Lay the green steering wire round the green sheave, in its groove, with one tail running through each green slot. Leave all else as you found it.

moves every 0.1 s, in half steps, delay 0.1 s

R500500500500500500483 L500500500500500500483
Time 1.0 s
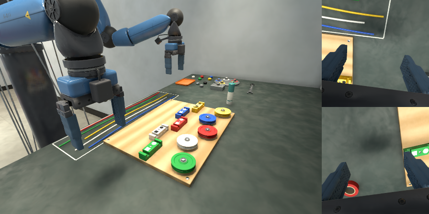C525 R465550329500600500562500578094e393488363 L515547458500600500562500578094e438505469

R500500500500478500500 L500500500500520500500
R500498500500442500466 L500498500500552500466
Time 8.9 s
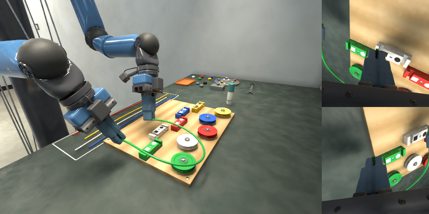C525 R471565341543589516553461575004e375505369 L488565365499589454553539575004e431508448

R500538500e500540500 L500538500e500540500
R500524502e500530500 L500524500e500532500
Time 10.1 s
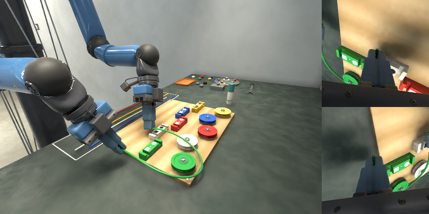C525 R469570342543589516553461575004e374512370 L487570366499589454553539575004e430515449

R485498511 L485498511
R487500511 L487498509
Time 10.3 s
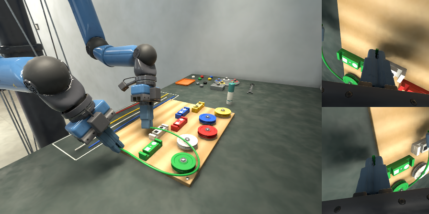C525 R468570343542589516553461575004e373513370 L485570367499589454553539575004e429516450

R489500511 L486500507500500502500
R495498518505496508500 L480500497507504508500
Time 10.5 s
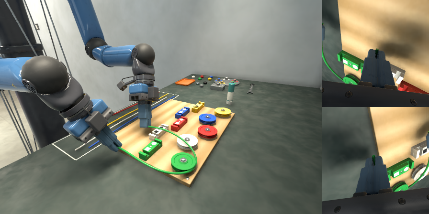C525 R467570344542589516553461575004e371514372 L483570368499589454553539575004e427517451

R502498530511490515500 L473498488511508515500
R508500534513488519500 L473500482513510521500
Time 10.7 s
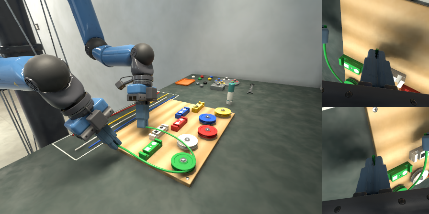C525 R466570347539590519553461575004e372514372 L481570367495590457553539575004e428516450

R510502533515490521500 L473502482513512521500
R506500526511492517500 L477500488511508515500
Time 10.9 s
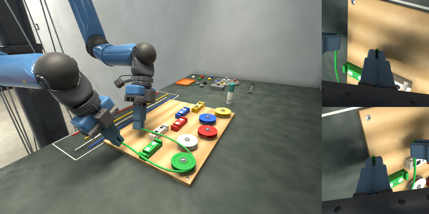C525 R467570350530592526553461576004e376511370 L478570365486591462553539575004e431514447

R499498518507496510500 L482500495507504510500
R493500513 L486500501
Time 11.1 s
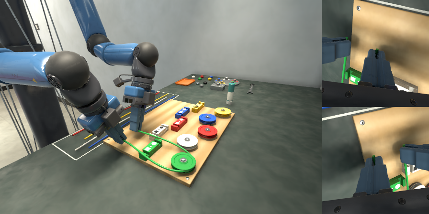C525 R468570353524592530553462575004e381509369 L476570364480592466553539576004e433512443

R493502509 L492500503
R494506504500498500500 L494506504
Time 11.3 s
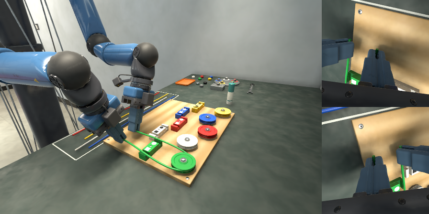C525 R467570354524592531553461575004e381509369 L475571364479592467553539575004e433512443

R496512502 L496512502
R498518502 L498518502
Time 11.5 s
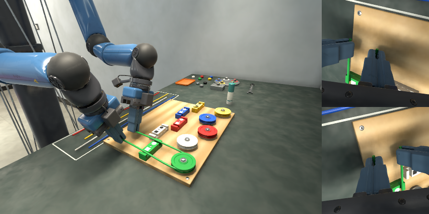C525 R467571354524592531553461576004e381509369 L474571364479592467553539575004e433512443

R498516502 L498516502
R496508500 L498508502
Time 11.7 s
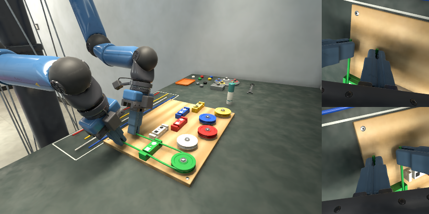C525 R467574354523592531553461575004e381509369 L474574364479592467553539575004e433512443

R496502500
hold
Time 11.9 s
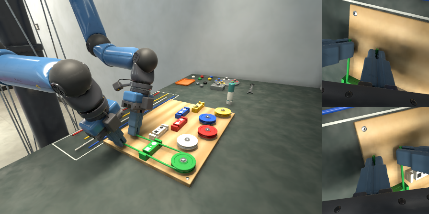C525 R467574354524592531553461576004e381509369 L474574364479592467553539575004e433512443

hold
R500498500 L500500500
R500498500500500500510 L500500500500500500510
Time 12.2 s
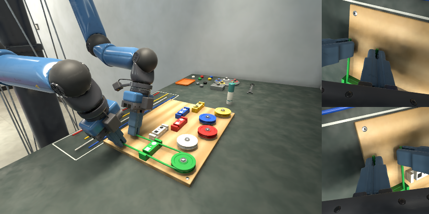C525 R467574354524592531553461576004e381509369 L474574364479592467553539575004e433512443

R500498500500500500509 L500498500500500500509
hold
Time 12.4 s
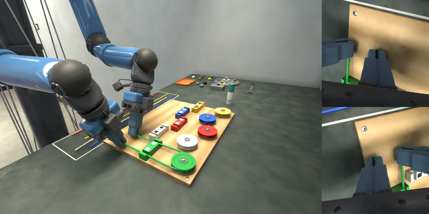C525 R467574354524592531553461576004e381509369 L474574364479592467553539575004e433512443

hold
hold
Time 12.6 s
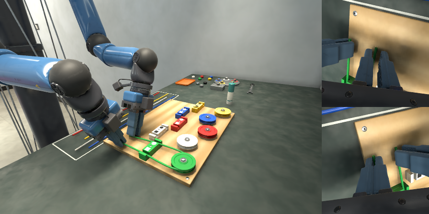C525 R467574354523592531553461576004e381508369 L474574364479592467553539575014e433512443

hold
R500498500 L502498500
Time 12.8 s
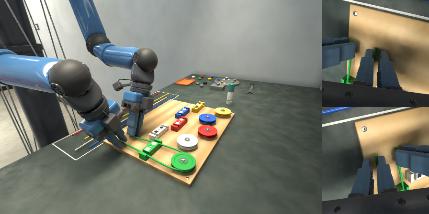C525 R467574354523592531553461576013e381508369 L474574364479592467553539575013e433512443

R498486496 L502486504
R493472492498502498526 L505472510500500498526
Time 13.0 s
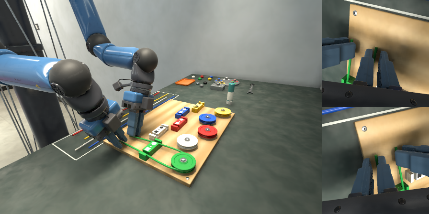C525 R467574354523592531553461576013e381508369 L475574364479592467553539575013e433512443

R489454485496502496500 L509454517500498496500
R485440479494502496540 L516440523499498492540
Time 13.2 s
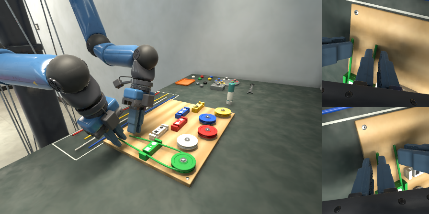C525 R466570353524592530553462576013e379510369 L476570366480592467553539575013e432513444

R480428471490504497540 L520430529499498488540
R476426466488504497540 L524426534501496488540
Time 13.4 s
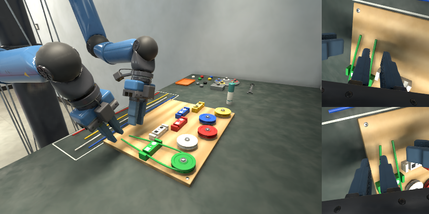C525 R464562350526593527553463576033e377511370 L478563369484593466554537576036e431514447

R478436465488504497540 L522434535503496488540
R480452471488504499540 L520450529503496488537
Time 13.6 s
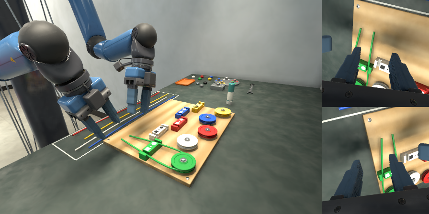C525 R462556347528593523554465577053e376512370 L480556372488593466554535577057e431514447

R489472485492502501540 L511474515
R498490496498500500530 L504492504
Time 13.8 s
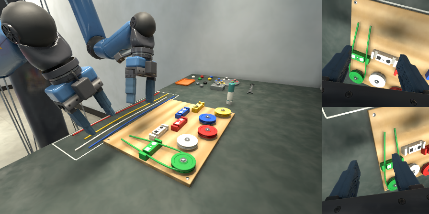C525 R460549343529594517555469578071e374512370 L482550375494594467554531578093e431515449

hold
hold
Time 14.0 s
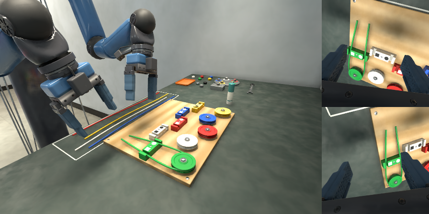C525 R460549343529594517555469578093e374512370 L483549376494594467554531578094e431515449

R500500500 L498500500
hold
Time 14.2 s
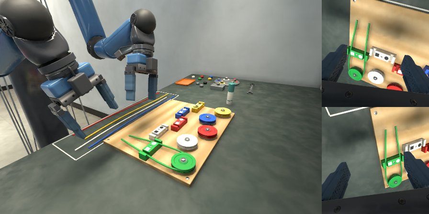C525 R460549343529594517555469578094e374512370 L483549375493594467554531578094e431515448

hold
hold
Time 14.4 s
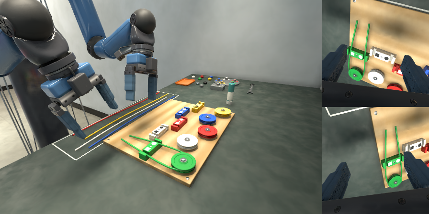C525 R460549343529594517555469578094e374512370 L482549376493594467554531578094e431515449

hold
hold
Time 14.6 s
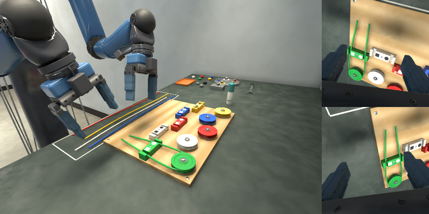C525 R460549343529594517555469578094e374512370 L482549376493594467554531578094e431515449

hold
hold
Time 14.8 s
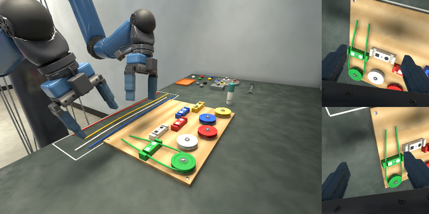C525 R460549343529594517555469578094e374512370 L482549375493594467554531578094e431515449

hold
hold
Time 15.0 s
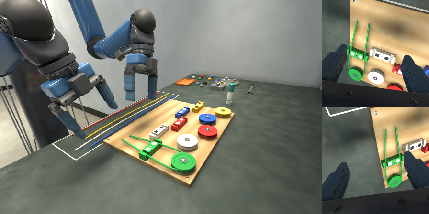C525 R460549343529594517555469578094e374512370 L482549375493594467554531578094e431515449

done
